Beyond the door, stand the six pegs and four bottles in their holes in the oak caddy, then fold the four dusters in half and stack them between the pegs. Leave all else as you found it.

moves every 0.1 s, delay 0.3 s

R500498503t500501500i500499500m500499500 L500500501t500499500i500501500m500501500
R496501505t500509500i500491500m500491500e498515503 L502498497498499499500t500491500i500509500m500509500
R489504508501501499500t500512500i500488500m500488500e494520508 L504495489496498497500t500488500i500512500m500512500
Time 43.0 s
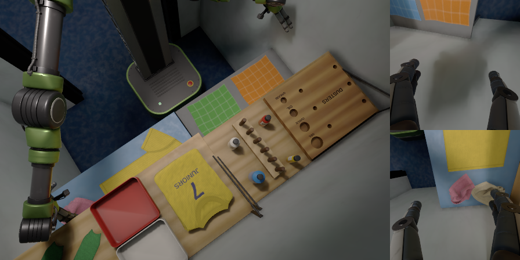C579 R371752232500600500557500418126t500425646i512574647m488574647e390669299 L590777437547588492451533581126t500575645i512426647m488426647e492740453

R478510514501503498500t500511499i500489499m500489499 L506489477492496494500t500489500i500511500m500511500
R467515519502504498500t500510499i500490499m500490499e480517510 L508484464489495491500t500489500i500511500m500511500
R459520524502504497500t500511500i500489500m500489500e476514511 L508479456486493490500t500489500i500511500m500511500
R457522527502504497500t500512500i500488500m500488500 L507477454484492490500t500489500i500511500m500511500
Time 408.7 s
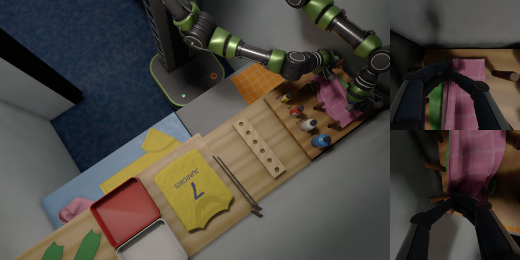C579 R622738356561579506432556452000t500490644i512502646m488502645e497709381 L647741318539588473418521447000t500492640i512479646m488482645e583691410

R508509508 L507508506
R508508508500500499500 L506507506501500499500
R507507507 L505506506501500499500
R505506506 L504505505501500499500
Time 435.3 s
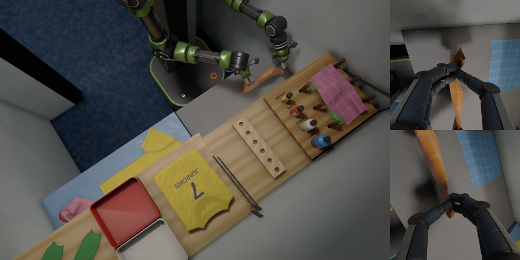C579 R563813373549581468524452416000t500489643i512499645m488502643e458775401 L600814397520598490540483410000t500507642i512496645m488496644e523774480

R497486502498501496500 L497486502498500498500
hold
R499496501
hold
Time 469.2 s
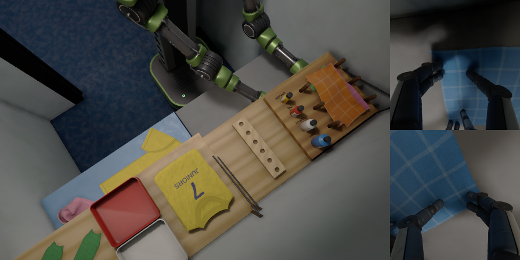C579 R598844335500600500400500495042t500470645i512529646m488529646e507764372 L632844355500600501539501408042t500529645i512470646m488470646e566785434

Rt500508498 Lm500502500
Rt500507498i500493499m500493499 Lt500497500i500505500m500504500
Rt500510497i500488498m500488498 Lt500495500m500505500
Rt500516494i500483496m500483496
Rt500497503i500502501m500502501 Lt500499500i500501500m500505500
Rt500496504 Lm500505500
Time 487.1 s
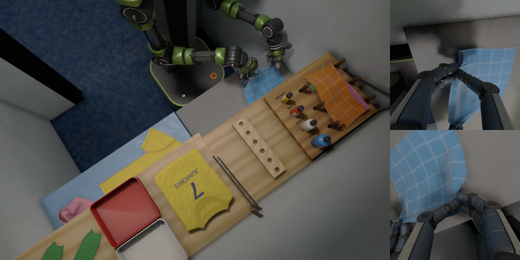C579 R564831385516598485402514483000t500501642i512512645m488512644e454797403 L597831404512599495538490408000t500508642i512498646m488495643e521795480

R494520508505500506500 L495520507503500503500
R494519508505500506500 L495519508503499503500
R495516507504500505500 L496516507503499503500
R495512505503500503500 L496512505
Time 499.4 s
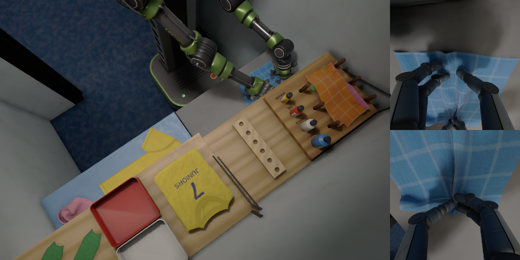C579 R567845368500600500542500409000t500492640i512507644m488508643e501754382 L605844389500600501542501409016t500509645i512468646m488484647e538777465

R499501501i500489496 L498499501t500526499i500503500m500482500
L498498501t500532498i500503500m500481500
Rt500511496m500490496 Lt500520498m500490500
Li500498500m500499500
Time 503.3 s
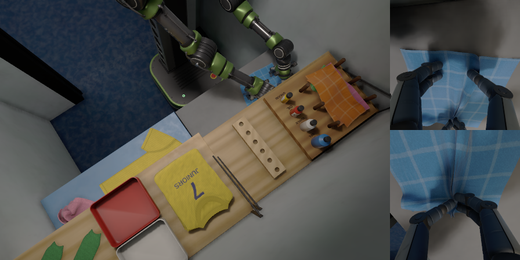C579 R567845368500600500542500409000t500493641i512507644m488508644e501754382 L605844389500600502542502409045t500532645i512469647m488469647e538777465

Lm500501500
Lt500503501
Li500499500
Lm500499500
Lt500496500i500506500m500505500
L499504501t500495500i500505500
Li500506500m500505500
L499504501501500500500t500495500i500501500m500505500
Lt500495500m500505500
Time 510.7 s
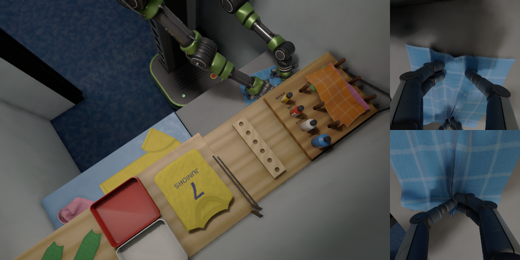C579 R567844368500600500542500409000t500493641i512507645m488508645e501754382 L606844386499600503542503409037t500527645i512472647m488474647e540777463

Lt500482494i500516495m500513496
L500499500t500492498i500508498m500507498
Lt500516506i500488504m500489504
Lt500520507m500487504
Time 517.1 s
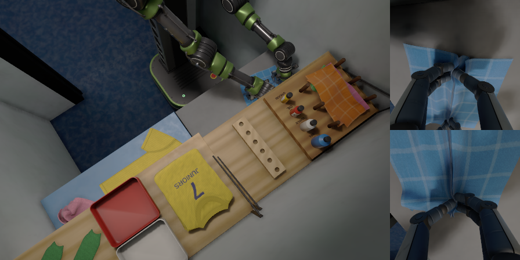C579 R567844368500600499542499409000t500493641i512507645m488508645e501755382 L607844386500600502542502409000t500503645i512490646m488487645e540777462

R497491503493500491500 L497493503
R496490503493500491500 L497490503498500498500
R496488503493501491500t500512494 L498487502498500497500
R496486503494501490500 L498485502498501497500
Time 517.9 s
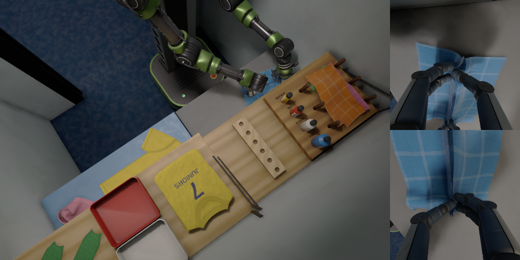C579 R566839369518597486539480410000t500494641i512506645m488507644e483768391 L606839387503600499542498409000t500503644i512489646m488488644e537777466

R496482503494502490500 L496482504499500496500
R496483503494502490500 L497482504498501496500
R496482504495502491500 L497481504498501496500
R496482504496502491500 L497481505498501496500
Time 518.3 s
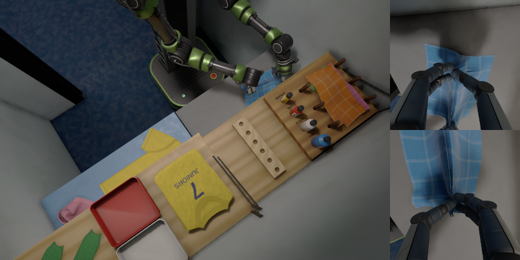C579 R565833370530593480535470411000t500494641i512506645m488507644e474772394 L605833388508600497541494409000t500503644i512489646m488488644e534777469

R496481504496501492500 L496480505
R496481503497501493500 L496480505498500497500
R496480503497501494500 L496480505498500497500
R496480503497502494500 L496480505498500497500
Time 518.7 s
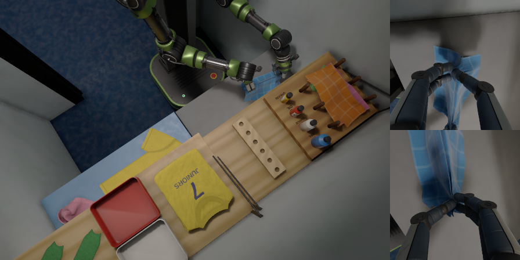C579 R565827371538589475529462412000t500494641i512506645m488507644e467774397 L604827390512599495540491409000t500503644i512489646m488488644e531777472

R496481504497502494500 L496480504498501497500
R496481504497502494500 L496480505498501497500
R496481504497501494500 L496480505498501496500
R496481504498501495500 L496480505498500496500
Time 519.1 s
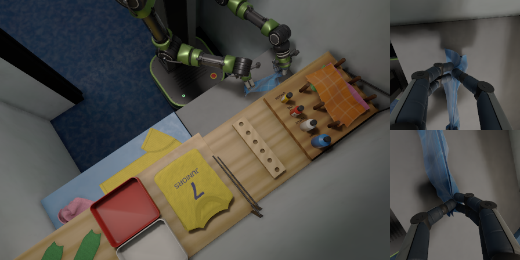C579 R564820372544585471525457413000t500494641i512506645m488507644e462775399 L603820391515599493539487409000t500503644i512489646m488488644e529777474

R496480504498501495500 L496480505498500497500
R496480503498502494500 L496480505498500497500
R496480503497502494500 L496480505498501497500
R496481503497502494500 L496480504498501497500
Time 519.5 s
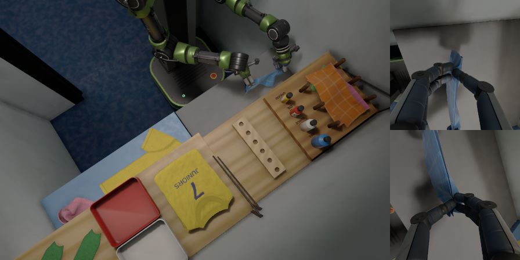C579 R563814373549581468521454414000t500494641i512506645m488507644e458776400 L602814392519598490538483409000t500503644i512489646m488488644e527776476

R497483503497501495500 L497483504498501497500m500508497
R497487503 L497487503
R498492502499500498500 L498492502
hold
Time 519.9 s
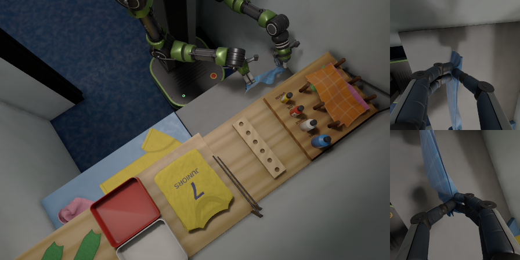C579 R562808374553577465516450415000t500494641i512506645m488507644e455776402 L601808394522597488537480409000t500503644i512489646m488488644e525776478

hold
hold
hold
hold
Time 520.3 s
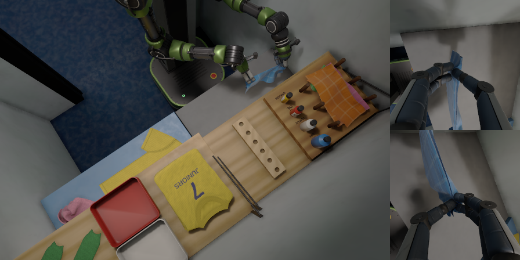C579 R562806374554576464515449415000t500494641i512506645m488507644e454776402 L601806394523597487536479409000t500503644i512489646m488488644e525776479

hold
hold
hold
hold
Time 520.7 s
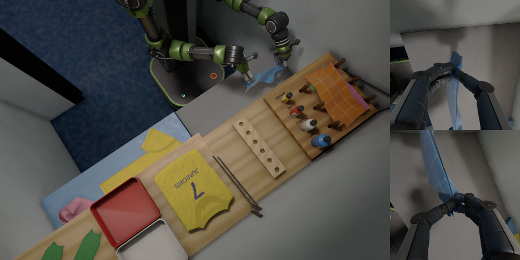C579 R562806374554576464515449415000t500494641i512506645m488507644e454776402 L601806394523597487536479409000t500503644i512489646m488488644e525776479

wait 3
R500501499 L501500499
R502504497 L502502497499500499500
R504507493500499501500 L504504495
R505509491499499502500 L504506493498500500500
R506511489499498502500 L505507492497500500500
R506512489499498502500 L506507491
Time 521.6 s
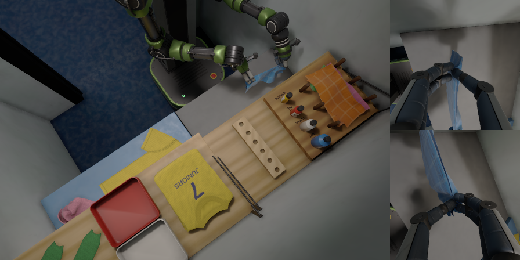C579 R562807374554576464515449415000t500494641i512506645m488507644e455776402 L601806393523596487536479409000t500503644i512489646m488488644e525776478

R506513490500498502500 L506507492498500500500
R506512491500498502500 L505507492498500500500
R504513492500499503500 L504510494
R503514494501499503500 L502512496499499501500
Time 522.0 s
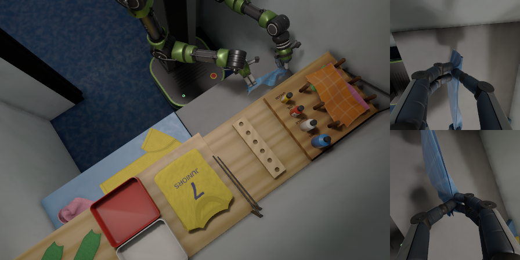C579 R565811370553577465518449416000t500494641i512506645m488507644e458776400 L603809391523596484536477410000t500503644i512489646m488488644e526776477

R501515497501499504500 L500515499
R500516499502499504500 L499516502500499502500
R499517500502499505500 L498517503500499502500
R498516501502499505500 L497517504501499502500
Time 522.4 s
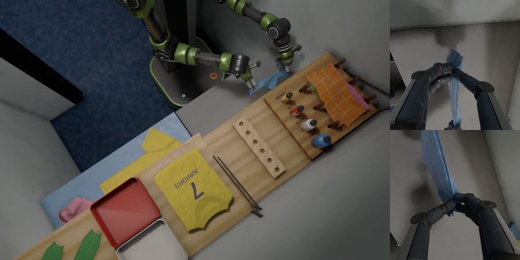C579 R566815367551579466521450416000t500494641i512506645m488507644e461775399 L605812388522596483537476410000t500503644i512489646m488488644e527776476

R497515503502499505500 L496517505502499502500
R495514506502499505500 L495515507502499502500
R494513508502499505500 L494515508502499503500
R493512509502499505500 L493514509502499503500
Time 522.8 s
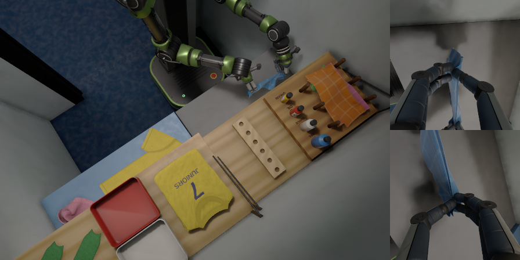C579 R566821367547582468525453415000t500494641i512506645m488507644e463775398 L604818389520597484538477411000t500502644i512489646m488488644e527776476

R493512509502499505500 L493514509502499503500
R493512509503499505500 L493514509503500503500
R494512509503499505500 L493514509503500503500
R493512510503499505500 L493514509503500503500
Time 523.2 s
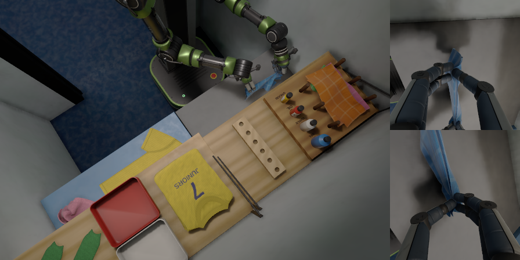C579 R565826370543586470529456415000t500494641i512506645m488507644e464775398 L602823392517598487540481410000t500502644i512489646m488488644e526776477

R493512510503499506500 L493514510503499503500
R493512510503499506500 L493514510503499503500
R493512510503499506500 L493514510503500503500
R493511509503499505500 L494514510503500503500
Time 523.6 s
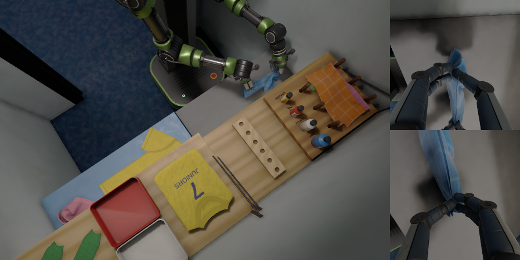C579 R563830373538589474532461414000t500494641i512506645m488507644e465774398 L600828395514599490541485410000t500502644i512489646m488488644e525776478

R493511509504499505500 L494514510503500504500
R493511509504500505500 L494514510504500504500
R493512510504500505500 L493514509504500504500
R493512510504500505500 L493513509504500503500
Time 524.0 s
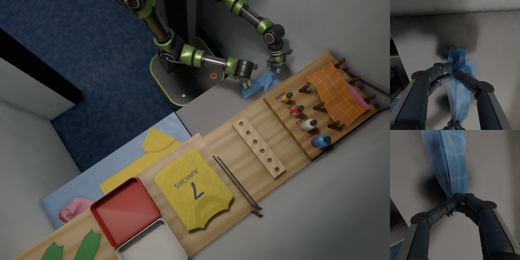C579 R560834376532592477535466413000t500494641i512506645m488507644e466774398 L598833398510599493542490410000t500502644i512489646m488488644e524776478

R493512510504499505500 L493514510503500503500
R493511509504499505500 L493513510503500503500
R494510508503499505500 L494512508503500503500
R495508506 L495509506
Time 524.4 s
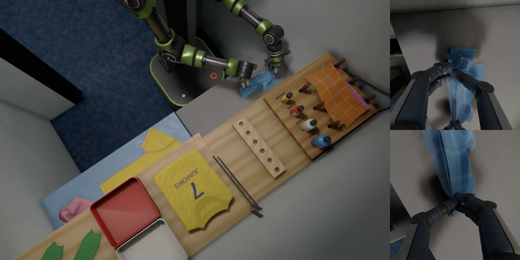C579 R558838379526595481537472412000t500494641i512506645m488507644e468774398 L596838401506600498542495409000t500502644i512489647m488488644e524776479

R497504504501500502500 L497505504502500502500
hold
hold
hold
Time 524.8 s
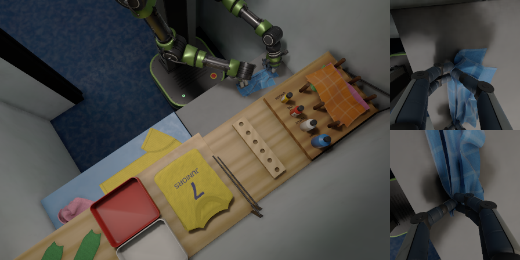C579 R557842382522596485540477411000t500494641i512506645m488507644e469773398 L594842403502600501542500409000t500502644i512489647m488488644e523776479

hold
Ri500487495
Rt500507497i500492497m500493497 Lt500488492i500513494m500505498
Rt500494501i500505500m500505500 Lt500505498i500500498m500496501
Rt500482504i500517502m500516502 Lt500521502i500488500m500488503
Rt500480504i500520502m500519502 Lt500524502i500484501m500486503
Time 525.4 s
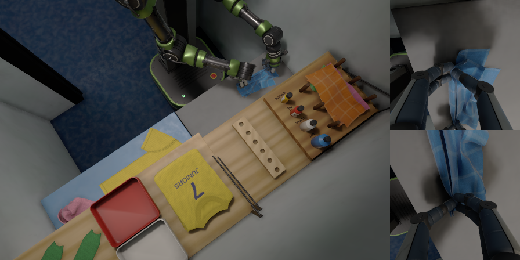C579 R556842382521597485539477411000t500494641i512506645m488507645e469773398 L594842404501600501542501409000t500502644i512489647m488488644e524776478

Rt500485503 Lt500519502
L499500500
Lt500503500
hold
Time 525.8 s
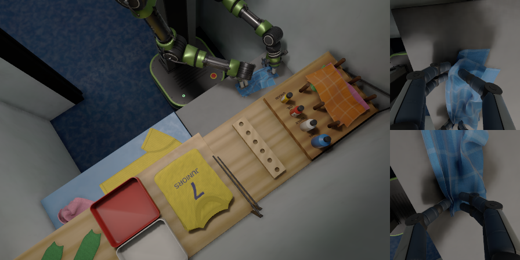C579 R556842382521597485539477411028t500477645i512522647m488522646e469773398 L594842404501600501542501409027t500522645i512478647m488477646e524776478

hold
R499496501499500499500 L499495500
R499491501498500498500 L499490501
R499483501497500497500 L499482501
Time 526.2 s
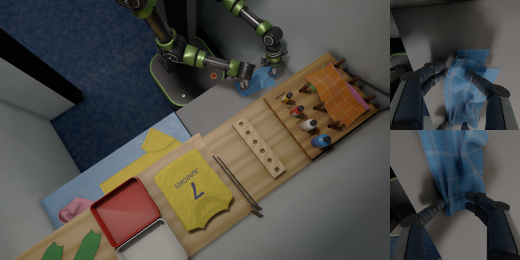C579 R556842382521597485539477411037t500473646i512526647m488526647e469773398 L594842404501600501542501409036t500527645i512474647m488474647e524776478

R498478500495500496500 L499477500
R498476498495500495500 L500476498499500499500
R497478496495501495500 L500477494
R497480492496501496500 L501480489498501499500
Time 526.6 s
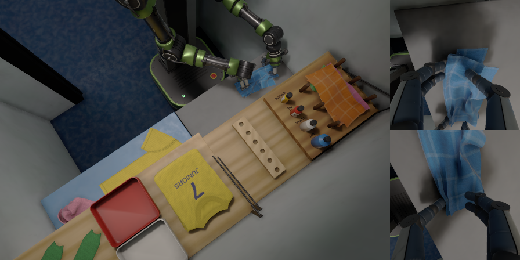C579 R556838382524596483539475411037t500473646i512526647m488526647e467774399 L594839404501600501542501409036t500527645i512474647m488474647e523776479

R496484488497502497500 L501482484498502499500
R495486484497502497500 L502484480497502498500
R495488483 L502486479497502498500
R495489486498502498500 L502488481
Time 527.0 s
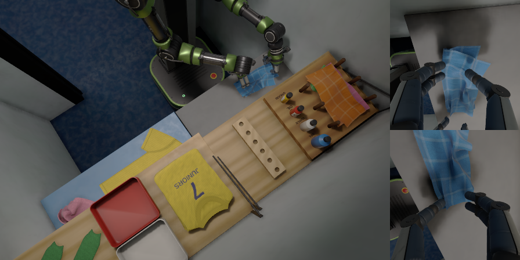C579 R556831380528593478537468413037t500473646i512526647m488526647e463775400 L594832402503600500542499409036t500527645i512474647m488474647e525776478

R496492489 L501491485498501499500
R497495493499501499500 L501494491
hold
hold
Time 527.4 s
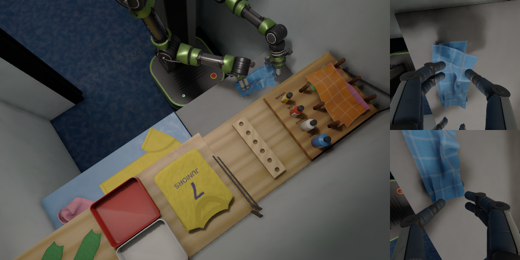C579 R555827375530592475534465413037t500473646i512526647m488526647e461775399 L595827395504600497540495408036t500527645i512474647m488474647e528776476

hold
R500502500501500502500 L500502499500502500500
R501505498502499504500 L500506497501503501500
R502510496505499507500 L501511494501505501500
R503513495507498509500 L502515491502506502500
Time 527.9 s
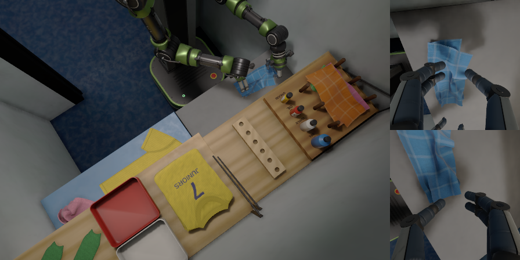C579 R554827374530592474533464413037t500473646i512526647m488526647e461775399 L596826393505600496539495408036t500527645i512474647m488474647e528777475

R504515494508498510500 L502517489502507502500
R504516494508497511500 L502517489502507502500
R503517495508497511500 L501518490502506502500
R502518495508498511500 L501518493502505502500
